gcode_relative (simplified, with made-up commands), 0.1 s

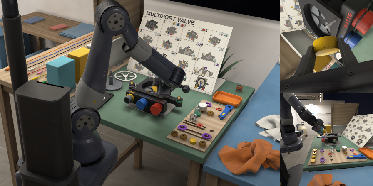R 421 -180 160, 67 43 -61, -60 -17 -78, 44. Base. Camera -908 -519 870, 84 27 -48, 32 -95 4

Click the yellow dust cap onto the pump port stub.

G91 G1 X-3.5 Y25.6 Z2.7 A-4.6 B-3.6 C2.3 S34.1
